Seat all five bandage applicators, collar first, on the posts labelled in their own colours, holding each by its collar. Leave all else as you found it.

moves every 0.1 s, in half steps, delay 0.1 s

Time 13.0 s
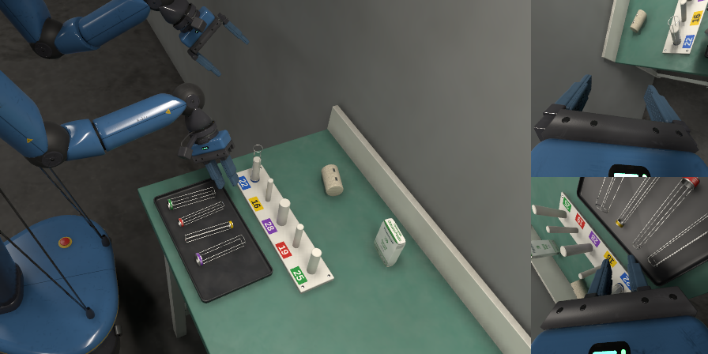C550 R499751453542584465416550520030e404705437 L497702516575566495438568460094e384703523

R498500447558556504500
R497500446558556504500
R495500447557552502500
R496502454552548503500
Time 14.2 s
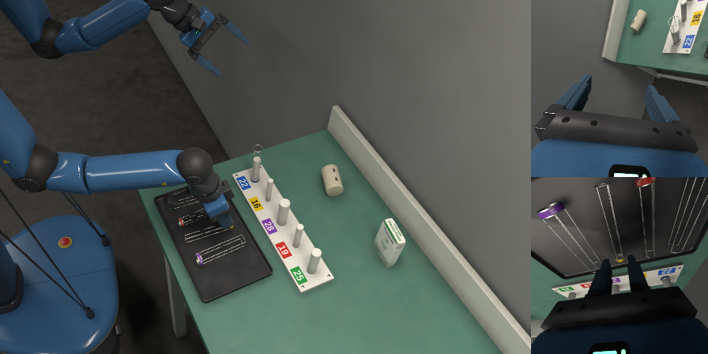C550 R498758433528595513459500591030e402707423 L497702516575566496438568460094e384703523

hold
R500500500
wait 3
R501512502
R503526500
R504532502
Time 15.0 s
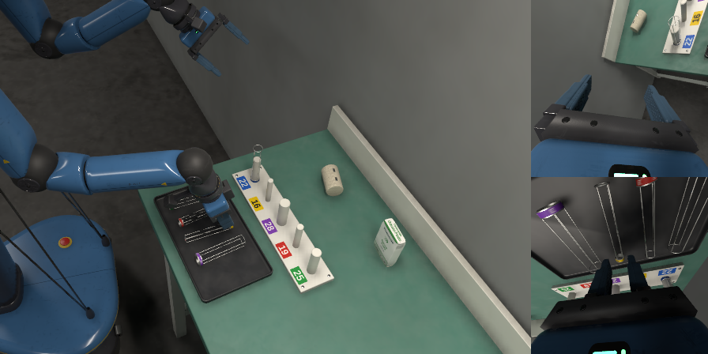C550 R498759433528595513459500591030e402707423 L497702516575566496438568460094e384703523

R504532502
R504526502
R501516502
hold
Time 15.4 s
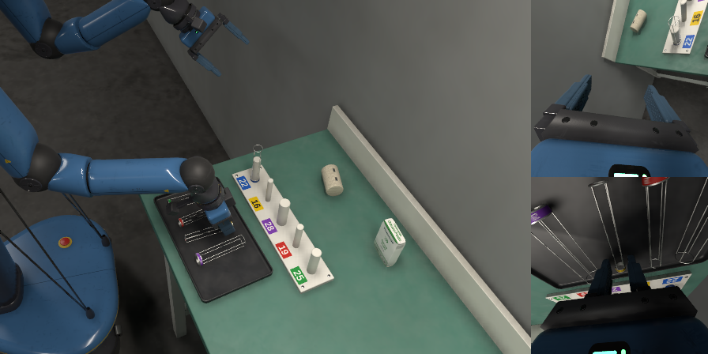C550 R499766434528595513459500591030e403707423 L497702516575566496438568460094e384703523

hold
R500500500500500500484
R500500500
hold
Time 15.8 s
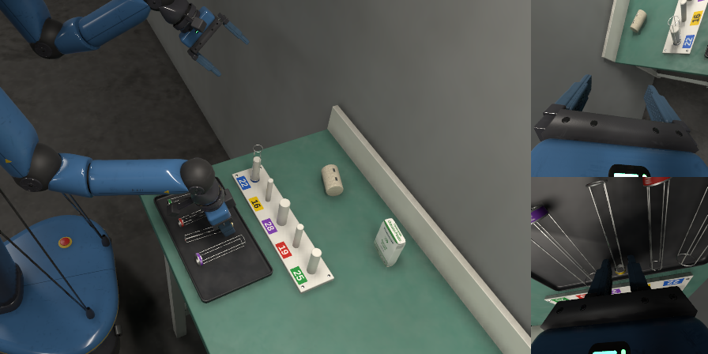C550 R499766434528595513459500591030e403707423 L497702516575566496438568460094e384703523

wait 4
R500500500500500500495
hold
hold
R501494502505504503500
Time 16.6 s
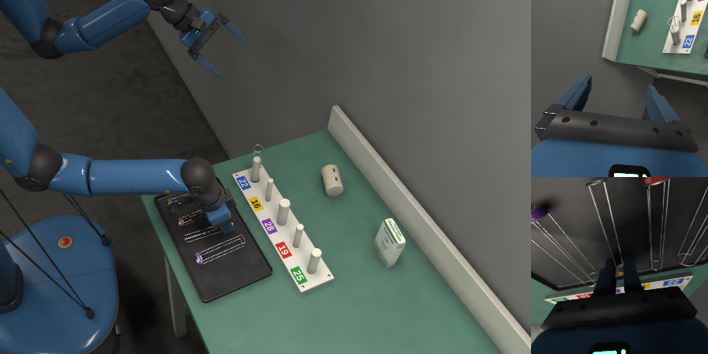C550 R499766434528595513459500591018e403707423 L497702516575566496438568460094e384703523

R503488503511512507500
R509480508520524515500
R516472513531538521500
R521466516541550528500
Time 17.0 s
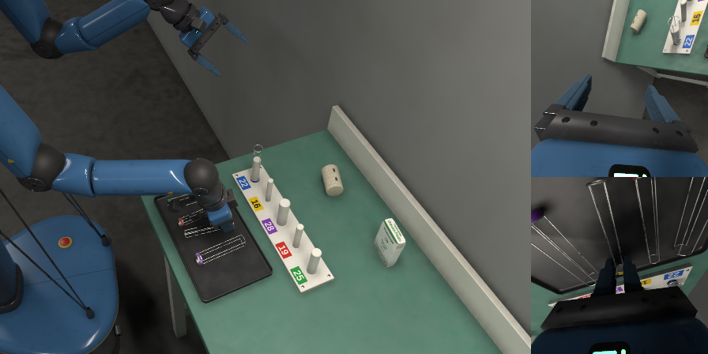C550 R501763435523595521472486595018e409705422 L497702516575566496438568460094e384703523

R525462521550556532500
R526458522551558533500
R525456524551560533500
R525456524551560533500
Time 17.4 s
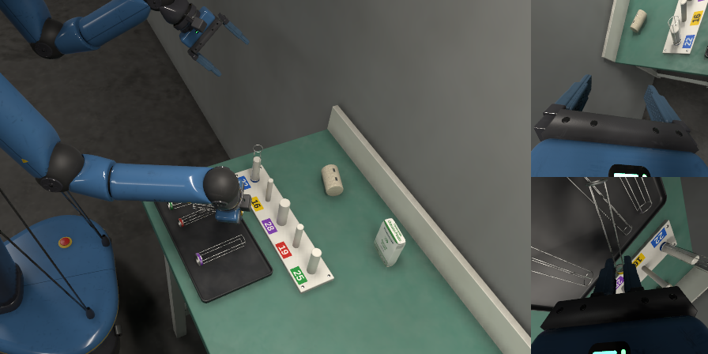C550 R506755440515587546521451585018e418700418 L497702516575566496438568460094e384703523

R526458522551560533500
R526458525552560532500
R528458524551560530500
R526462522551560533500
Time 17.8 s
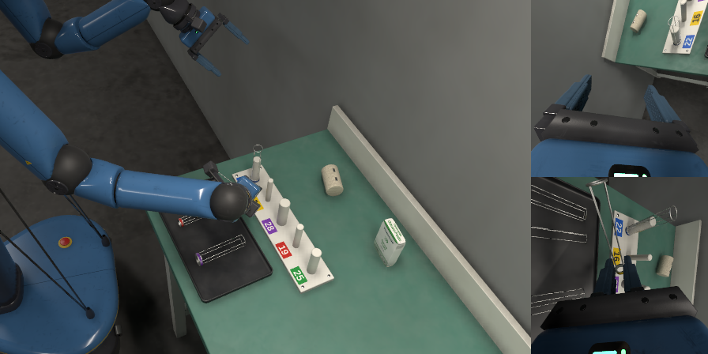C550 R512746445522569569566437542018e420699416 L497702516575566496438568460094e384703523

R526466522551560533500
R525474524551560533500
R525482524551562533500
R525488524551562533500
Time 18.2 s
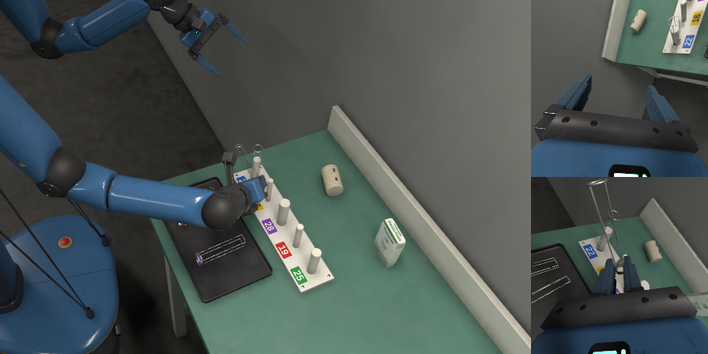C550 R517740449538550577586449491018e416701416 L497702516575566496438568460094e384703523

R525496524550560532500
R524502522546554527500
R520504517538546523500
R513504513527534517500
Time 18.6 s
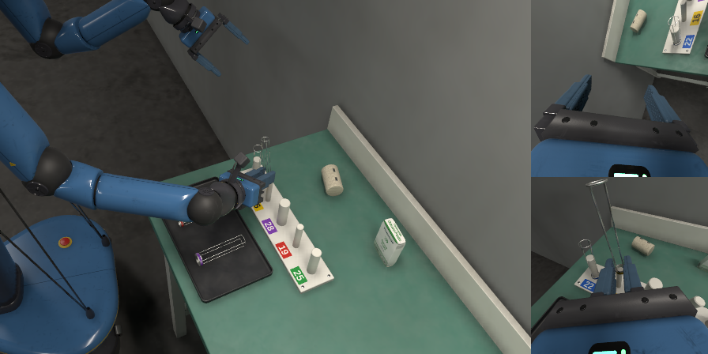C550 R523738454562534571578483440018e408705419 L497702516575566496438568460094e384703523

R506504508516520510500
R503504503507510505500
hold
R500498500500500500500
